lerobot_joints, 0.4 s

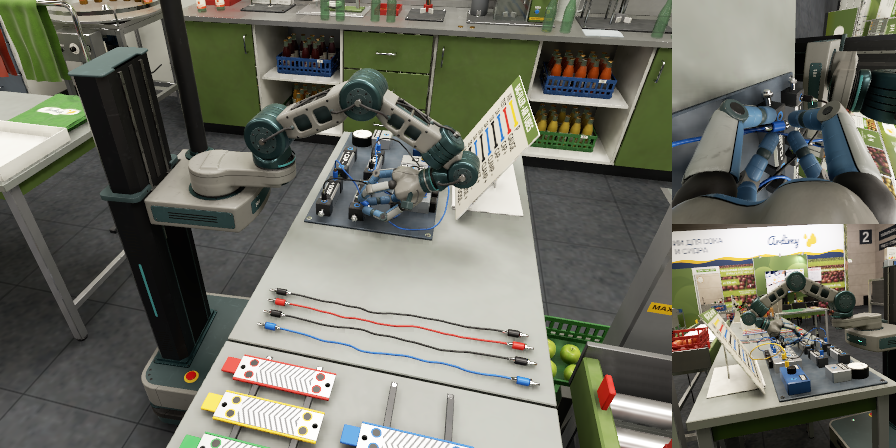R joints -5 12 55 74 2 112 -136, 476 -17 919, -87 12 -48, -24 75 62, 28, tips 0 -27 157, 21 0 155, 0 20 155, -23 0 156. Torso joints 568. Base. Camera 572 -1043 1584, -14 80 -59, 99 17 -1
{"j1.pos": -4.8, "j2.pos": 12.0, "j3.pos": 55.2, "j4.pos": 74.1, "j5.pos": 1.7, "j6.pos": 111.9, "j7.pos": -136.1, "grip.pos": 17, "thumb_x.pos": 0.0, "thumb_y.pos": -26.8, "thumb_z.pos": 156.7, "index_x.pos": 20.5, "index_y.pos": 0.0, "index_z.pos": 154.5, "middle_x.pos": 0.0, "middle_y.pos": 19.9, "middle_z.pos": 154.8, "ring_x.pos": -23.3, "ring_y.pos": 0.0, "ring_z.pos": 155.7, "t1.pos": 567.8, "forward.pos": 0.0, "left.pos": 0.0, "turn_left.pos": 0.0}

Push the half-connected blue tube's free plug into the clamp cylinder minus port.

{"j1.pos": -5.0, "j2.pos": 12.2, "j3.pos": 54.7, "j4.pos": 74.6, "j5.pos": 1.8, "j6.pos": 112.5, "j7.pos": -136.2, "grip.pos": 8, "thumb_x.pos": 0.0, "thumb_y.pos": -22.6, "thumb_z.pos": 155.7, "index_x.pos": 20.8, "index_y.pos": 0.0, "index_z.pos": 154.3, "middle_x.pos": 0.0, "middle_y.pos": 19.6, "middle_z.pos": 154.6, "ring_x.pos": -19.9, "ring_y.pos": 0.0, "ring_z.pos": 155.0, "t1.pos": 567.9, "forward.pos": 0.0, "left.pos": 0.0, "turn_left.pos": 0.0}
